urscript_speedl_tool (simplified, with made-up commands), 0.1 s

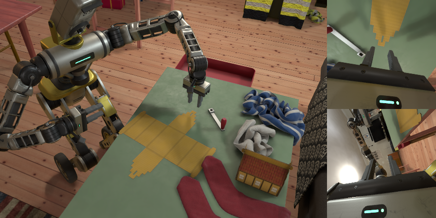R -255 817 862, 75 5 66, -13 99 7, 37. L 145 881 983, 0 100 0, -79 0 61, 38. Base. Camera 1663, 0 68 73, 100 0 0

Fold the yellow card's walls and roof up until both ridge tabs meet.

right: speedl(in_tool([0.001, 0.012, -0.001, 0.05, -0.04, -0.01]), a=5)
right: rq_move(168)
left: speedl(in_tool([0.008, -0.007, 0.006, 0.00, 0.00, 0.00]), a=5)
left: rq_move(167)
set_base([0.000, 0.000, 0.00])
